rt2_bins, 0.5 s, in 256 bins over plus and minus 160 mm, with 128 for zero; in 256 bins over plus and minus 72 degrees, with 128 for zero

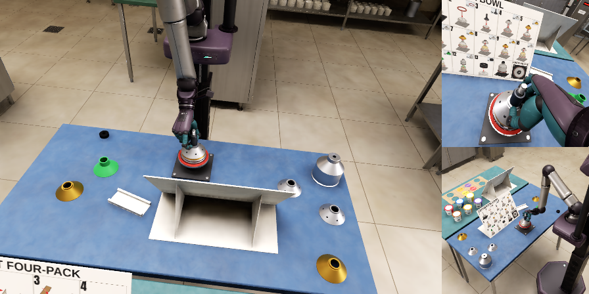R 484 84 116, 13 35 -93, 94 -33 0, 17, tips 17 25 107, 18 69 108, 6 44 66, -10 42 59, -21 41 53. Base. Camera 1306 211 893, -73 -2 -68, -9 99 7

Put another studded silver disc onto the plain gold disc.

0 128 129 128 128 128 128 181 126 118 129 127 138 129 128 128 131 128 127 130 128 128 130 128 128 128
